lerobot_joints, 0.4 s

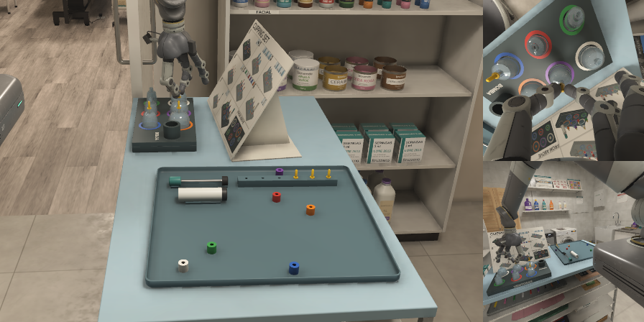R joints -58 45 -16 86 3 53 -35, 501 474 107, 6 7 -100, 55 83 9, 4, tips 0 -16 176, 30 95 176, 0 11 178, -30 95 176. Torso joints 834. Base. Camera 546 -1118 703, 8 88 -46, 100 -7 3
{"j1.pos": -57.8, "j2.pos": 45.3, "j3.pos": -16.0, "j4.pos": 86.5, "j5.pos": 2.8, "j6.pos": 52.8, "j7.pos": -34.8, "grip.pos": 2, "thumb_x.pos": 0.0, "thumb_y.pos": -16.2, "thumb_z.pos": 175.5, "index_x.pos": 30.3, "index_y.pos": 95.0, "index_z.pos": 175.7, "middle_x.pos": 0.0, "middle_y.pos": 10.9, "middle_z.pos": 178.2, "ring_x.pos": -30.3, "ring_y.pos": 94.8, "ring_z.pos": 176.5, "t1.pos": 833.9, "forward.pos": 0.0, "left.pos": 0.0, "turn_left.pos": 0.0}

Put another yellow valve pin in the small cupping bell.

{"j1.pos": -56.0, "j2.pos": 40.8, "j3.pos": -16.2, "j4.pos": 89.7, "j5.pos": 1.4, "j6.pos": 54.2, "j7.pos": -37.2, "grip.pos": 17, "thumb_x.pos": 0.0, "thumb_y.pos": -24.9, "thumb_z.pos": 175.5, "index_x.pos": 30.3, "index_y.pos": 115.0, "index_z.pos": 164.7, "middle_x.pos": 0.0, "middle_y.pos": 23.6, "middle_z.pos": 178.1, "ring_x.pos": -30.3, "ring_y.pos": 113.8, "ring_z.pos": 165.5, "t1.pos": 833.9, "forward.pos": 0.1, "left.pos": 0.0, "turn_left.pos": 0.0}
